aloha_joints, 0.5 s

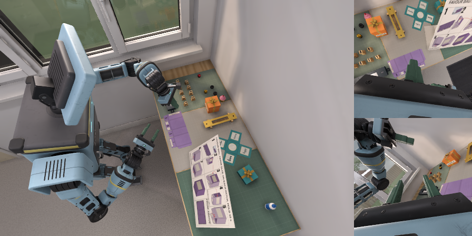R joints 9 20 -31 128 -126 12 -1, 389 -17 221, 67 72 17, 64 -45 -62, 52. L joints 93 20 -58 99 -118 97 37, 544 39 316, 38 -23 -90, -51 -86 1, 0. Torso joints 471. Base. Camera 483 -493 1142, 5 48 -87, 97 -21 -6
[1.630, 0.342, -1.018, 1.724, -2.060, 1.698, 0.646, 0.00, 0.149, 0.347, -0.546, 2.239, -2.199, 0.214, -0.011, 0.47, 0.471, 0.000, 0.000, 0.000]

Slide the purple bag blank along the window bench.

[1.630, 0.342, -1.018, 1.726, -2.060, 1.699, 0.647, 0.00, 0.147, 0.346, -0.544, 2.241, -2.201, 0.217, -0.010, 0.47, 0.471, 0.000, 0.071, -0.053]
